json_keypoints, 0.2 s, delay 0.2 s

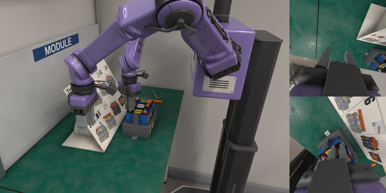R 387 44 934, 0 0 -100, 87 -50 0, 13. L 467 337 1013, 0 0 -100, -3 -100 0, 46. Base. Camera 195 943 1435, 12 -89 -44, -99 -15 3
{"right": {"points": [387.1, 44.1, 1054.1, 372.1, 52.5, 934.2, 400.9, 35.9, 934.1]}, "left": {"points": [466.8, 336.8, 1132.9, 465.7, 304.0, 1012.8, 467.4, 369.8, 1012.9]}, "base": [0.0, 0.0, 0.000]}

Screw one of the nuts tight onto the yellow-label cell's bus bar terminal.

{"right": {"points": [376.8, 44.2, 1053.8, 362.6, 35.6, 933.8, 390.9, 52.9, 933.8]}, "left": {"points": [467.0, 336.5, 1132.9, 465.9, 303.8, 1012.8, 467.5, 369.6, 1012.9]}, "base": [0.1, 0.0, 0.000]}
